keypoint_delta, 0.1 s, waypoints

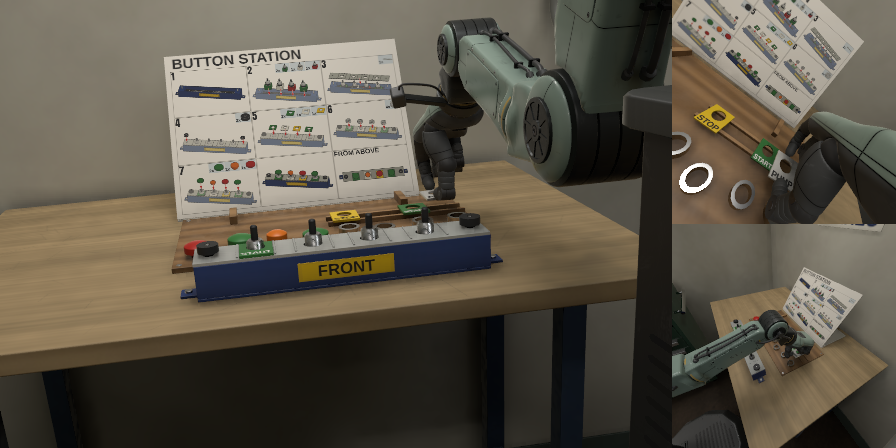R 135 298 1088, 0 100 0, -14 0 99, 24, tips 22 26 129, 22 86 131, 8 53 77, -13 50 68. Base. Camera 331, -2 29 96, 100 7 0

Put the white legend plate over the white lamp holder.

R438476427497499512501499482t500505498i501493498m500501499r500502499 B500500500
